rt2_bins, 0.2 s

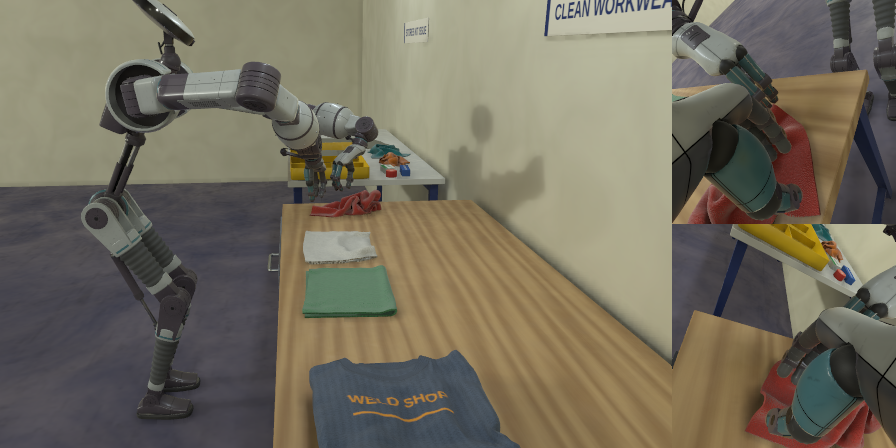R 631 -8 877, 0 3 -100, 37 93 3, 42, tips 21 27 153, 30 89 154, 6 90 154. L 753 121 883, -3 -3 -100, 71 70 -4, 42, tips 21 -27 153, 30 -89 155, 6 -89 154. Base. Camera 544 -2194 1417, 7 95 -29, 100 -8 0

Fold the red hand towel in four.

0 128 131 123 128 128 131 165 128 128 128 128 128 128 128 128 128 129 125 120 129 128 116 166 128 128 128 128 128 128 128 128 128 128 128 128
